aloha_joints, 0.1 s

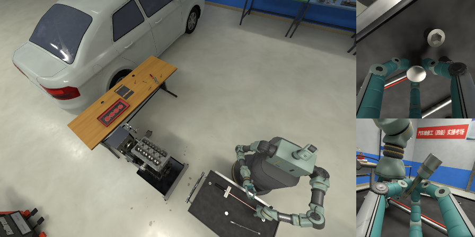R joints -7 23 -18 130 10 -9 126, 463 -116 958, 84 47 28, 54 -77 -34, 3, tips 0 -15 146, 2 5 144, -7 4 143. L joints 104 4 -123 82 131 -75 0, 521 6 859, -1 4 -100, 0 100 4, 23, tips 0 23 145, 17 -11 146, -13 -9 145. Torso joints 322. Base. Camera 789 -522 2515, -37 -34 -87, -56 82 -9
[1.819, 0.074, -2.150, 1.432, 2.287, -1.312, -0.007, 0.16, 0.000, 0.023, 0.145, 0.017, -0.011, 0.146, -0.013, -0.009, 0.145, -0.118, 0.406, -0.314, 2.269, 0.175, -0.158, 2.198, 0.02, 0.000, -0.015, 0.146, 0.002, 0.005, 0.144, -0.007, 0.004, 0.143, 0.322, 0.000, 0.000, 0.000]

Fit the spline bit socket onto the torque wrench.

[1.862, 0.044, -2.152, 1.417, 2.346, -1.376, 0.013, 0.15, 0.000, -0.007, 0.127, -0.020, 0.012, 0.113, 0.021, 0.012, 0.114, -0.119, 0.406, -0.314, 2.270, 0.176, -0.159, 2.199, 0.25, 0.000, 0.016, 0.124, -0.029, -0.017, 0.109, 0.023, -0.014, 0.113, 0.322, 0.000, 0.000, 0.000]
